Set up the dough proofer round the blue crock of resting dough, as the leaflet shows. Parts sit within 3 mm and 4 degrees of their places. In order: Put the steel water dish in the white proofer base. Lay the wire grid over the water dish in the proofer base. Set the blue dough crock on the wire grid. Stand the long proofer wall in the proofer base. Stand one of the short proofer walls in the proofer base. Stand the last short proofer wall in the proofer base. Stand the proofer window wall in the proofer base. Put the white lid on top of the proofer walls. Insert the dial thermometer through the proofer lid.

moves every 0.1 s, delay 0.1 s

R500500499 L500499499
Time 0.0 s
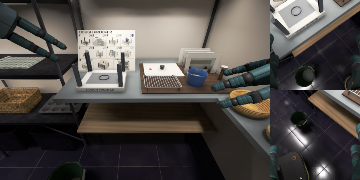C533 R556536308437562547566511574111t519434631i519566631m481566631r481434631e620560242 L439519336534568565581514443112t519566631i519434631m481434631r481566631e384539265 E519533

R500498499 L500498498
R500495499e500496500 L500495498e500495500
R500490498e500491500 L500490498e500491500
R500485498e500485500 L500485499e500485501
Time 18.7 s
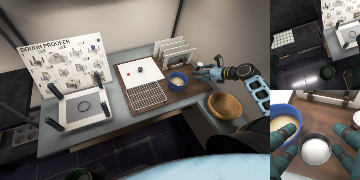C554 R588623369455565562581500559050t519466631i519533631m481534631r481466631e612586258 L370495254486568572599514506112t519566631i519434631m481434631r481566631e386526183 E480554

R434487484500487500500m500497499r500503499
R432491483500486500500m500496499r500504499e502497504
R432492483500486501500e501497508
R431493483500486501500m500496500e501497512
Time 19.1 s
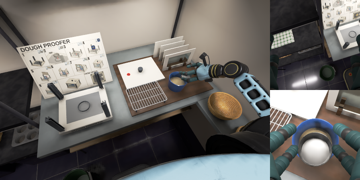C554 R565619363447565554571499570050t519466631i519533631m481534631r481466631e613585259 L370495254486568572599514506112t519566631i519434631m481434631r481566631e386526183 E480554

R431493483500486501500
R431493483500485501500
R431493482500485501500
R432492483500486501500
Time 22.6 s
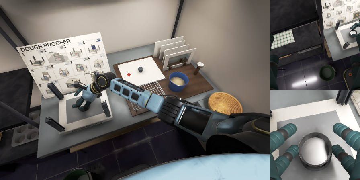C554 R430637330424564490488500599050t519466631i519533631m481533631r481467631e537597295 L370495254486568572599513506112t519566631i519434631m481434631r481566631e387526183 E480554

hold
hold
R502499499m500493499
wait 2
R502503499500500502500
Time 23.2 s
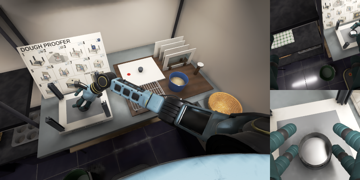C554 R430637330424564490488500599050t519466631i519533631m481533631r481467631e537597295 L370495254486568572599513506112t519566631i519434631m481434631r481566631e387526183 E480554

R503506500500500503500
R504510500500500504500m500493500
R504511500
R503511500500500502500r500507499
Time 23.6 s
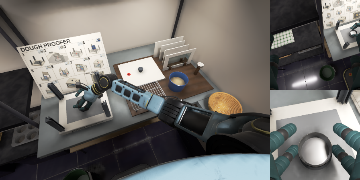C554 R431639330422562490488500599050t519466631i519533631m481533631r481467631e538598294 L370495254486568572599513506112t519566631i519434631m481434631r481566631e387526183 E480554

R502509499
R501508499
R501506499m500493499
hold
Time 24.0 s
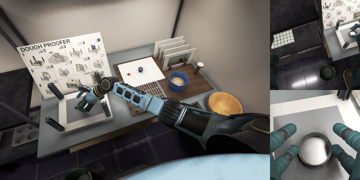C554 R431642330421561490488500599050t519466631i519533631m481533632r481467631e537598293 L370495254486568572599513506112t519566631i519434631m481434631r481566631e387526183 E480554

hold
hold
Rt500494500i500506500m500500499r500501499
Rt500489500i500511500m500506500r500494500
Rt500491500m500508500r500492500
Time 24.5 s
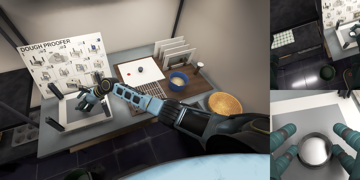C554 R431643330421561490488500599056t519463631i519536631m481534631r481466631e537598293 L370495254486568572599513506112t519566631i519434631m481434631r481566631e387526183 E480554

Rm500508500r500491500
Rm500506500
Rr500496500
R502498499m500502500
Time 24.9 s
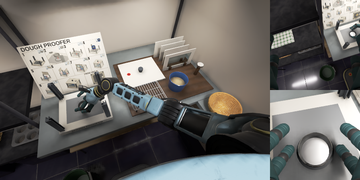C554 R431643330421561490488500599070t519456631i519543631m481542631r481458631e537598293 L370495254486568572599513506112t519566631i519434631m481434631r481566631e387526183 E480554

R504490500
R507481500
R510474501
R510472500
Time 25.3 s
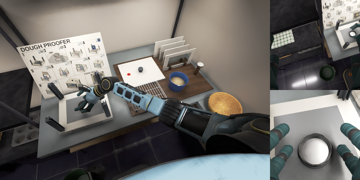C554 R432640331421561490488500599071t519456631i519544631m481543631r481456631e540599294 L370495254486568572599513506112t519566631i519434631m481434631r481566631e387526183 E480554

R508479500
hold
hold
hold
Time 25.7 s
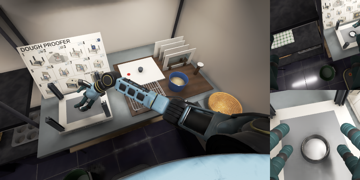C554 R434633331421561490488500599071t519456631i519544631m481543631r481456631e542599295 L370495254486568572599514506112t519566631i519434631m481434631r481566631e387526183 E480554

hold
hold
R501484499t500511500i500488500m500489500r500512500
R503468499501500500500e506494509
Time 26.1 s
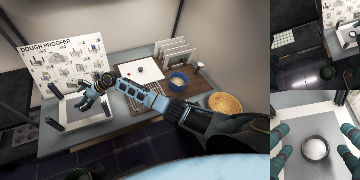C554 R434633331421561490488500599070t519457631i519543631m481543631r481457631e542599295 L370495254486568572599513506112t519566631i519434631m481434631r481566631e387526183 E480554

R509453499506502500500t500511500i500489500m500489500r500512500
R518447498511503498500t500512500i500488500m500488500r500512500
R526447498517505496500t500512500i500488500m500488500r500512500
R533452497519505494500t500512500i500488500m500487500r500512500
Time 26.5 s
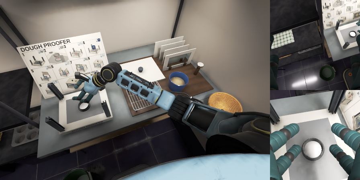C554 R439616331423563500491489599035t519475632i519527632m481527632r481474631e549597298 L370495254486568572599513506112t519566631i519434631m481434631r481566631e387526183 E480554

R536459497521506492500t500507498i500489497m500488497r500511497
R539466498521505491500t500504500i500495500m500495500r500504500
R541473498520505489500t500508498i500489497m500489497r500511497
R544480498519505487500t500514495i500480492m500480492r500520492
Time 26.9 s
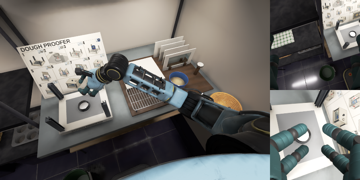C554 R451604331430568520495466594016t519484631i519516630m481516630r481484630e558595301 L370495254486568572599513506112t519566631i519434631m481434631r481566631e387526183 E480554

R547487498518505485500t500498501i500502501m500502501r500498501
R551494499517505483500t500493502r500492503
R556503499515504481500
R559510499514503480500
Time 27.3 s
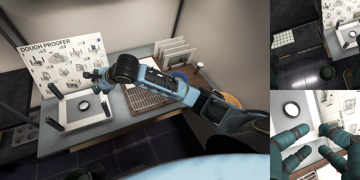C554 R467601331444574538492449586017t519483631i519516631m481516631r481484631e568592302 L370495254486568572599513506112t519566631i519434631m481434631r481566631e387526183 E480554

R562519499511503480500e539489497
R562526499509503481500m500501500e542489493
R562532499506502482500e545488489
R561536499505502484500
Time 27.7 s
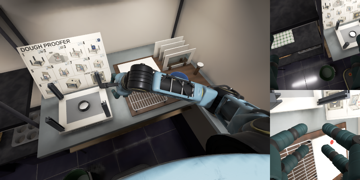C554 R485607331460578548484442580019t519482631i519518631m481518631r481482631e578590301 L370495254486568572599513506112t519566631i519434631m481434631r481566631e387526183 E480554

R560538499503501486500
R560538499502501487500
R559538499501501489500
R558537499501501491500
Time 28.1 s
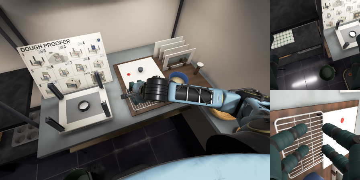C554 R505620331473581552476442578020t519482631i519518631m481518631r481482631e594585295 L370495254487568572599513506112t519566631i519434631m481434631r481566631e387526183 E480554

R555536499500501493500
R549534499500500494500
R535532499
R520529499
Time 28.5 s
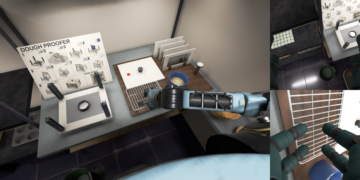C554 R524634331480583552471444578020t519482631i519518631m481518631r481482631e609575287 L370495254486568572599513506112t519566631i519434631m481434631r481566631e386526183 E480554

R509520499
hold
hold
hold
